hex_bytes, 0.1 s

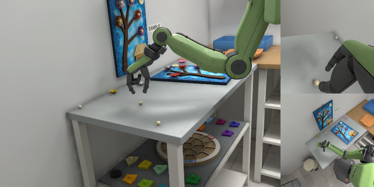R -36 317 981, 0 100 0, -100 0 6, 15, tips 15 25 124, 15 68 125, 6 43 74, -10 40 66. Base. Camera 379, -3 32 95, 100 10 0

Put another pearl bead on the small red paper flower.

7F27F98A780080080ED768008008008008008008008008008008008008008007FD
